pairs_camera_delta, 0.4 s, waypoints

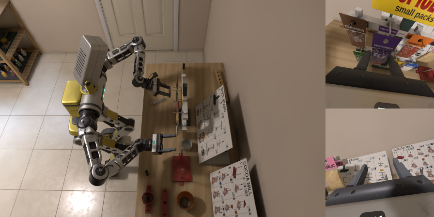R 62 188 1267, 96 -13 -27, -3 84 -54, 72. L 35 -110 1459, 88 26 39, -1 84 -55, 49. Base. Camera 1402, -4 -54 -84

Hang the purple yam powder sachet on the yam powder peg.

R: position x=+0 y=+0 z=+0 rotation rx=+0.0 ry=+0.0 rz=-0.1 | L: position x=+9 y=+8 z=-5 rotation rx=+0.1 ry=+0.2 rz=+0.1 grip=-2 | base forward=+0 left=+0 turn_left=+0.0
